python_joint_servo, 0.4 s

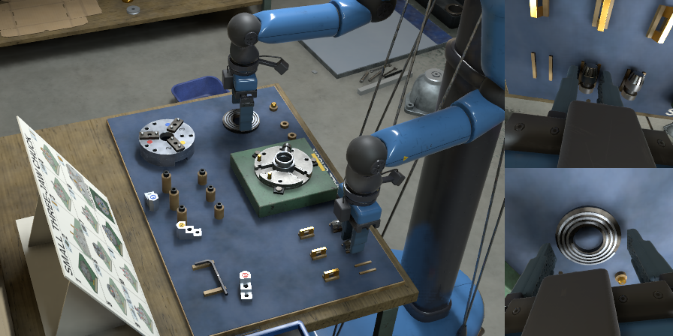R joints -2 -12 106 0 -95 12, 363 -207 44, 0 0 -100, -18 -98 0, 94. L joints 8 -23 113 0 -90 -7, 291 244 33, 0 0 -100, 0 -100 0, 28. Torso joints 828. Base. Camera 933 1249 1250, -29 -69 -66, -93 35 4
right.servo_j([-0.033, -0.202, 1.851, -0.001, -1.650, 0.216])
right.gripper.move(0.094)
left.servo_j([0.132, -0.394, 1.966, -0.003, -1.571, -0.129])
left.gripper.move(0.028)
torso.move(0.828)
base.move(0.000, 0.000, 0.000)

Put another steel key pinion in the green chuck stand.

left.servo_j([0.132, -0.394, 1.966, -0.003, -1.572, -0.129])
left.gripper.move(0.000)
